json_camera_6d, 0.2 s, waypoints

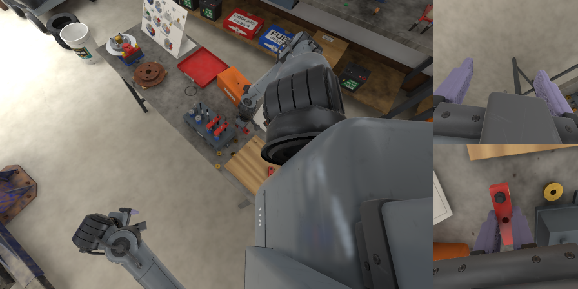R 148 -98 1088, 0 37 93, -66 70 -27, 21. L -301 291 658, 0 38 93, 9 -92 37, 94. Base. Head -85 68. Camera 1021, 0 -38 -93
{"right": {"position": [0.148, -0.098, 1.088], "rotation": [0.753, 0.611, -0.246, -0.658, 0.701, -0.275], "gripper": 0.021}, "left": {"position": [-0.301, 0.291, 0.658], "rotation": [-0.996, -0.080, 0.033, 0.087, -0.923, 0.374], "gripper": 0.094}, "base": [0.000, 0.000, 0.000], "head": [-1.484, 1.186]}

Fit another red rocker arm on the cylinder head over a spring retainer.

{"right": {"position": [0.121, -0.133, 1.056], "rotation": [0.829, 0.517, -0.212, -0.559, 0.769, -0.310], "gripper": 0.000}, "left": {"position": [-0.302, 0.291, 0.658], "rotation": [-0.996, -0.081, 0.032, 0.087, -0.923, 0.374], "gripper": 0.094}, "base": [0.000, 0.000, 0.000], "head": [-1.483, 1.186]}
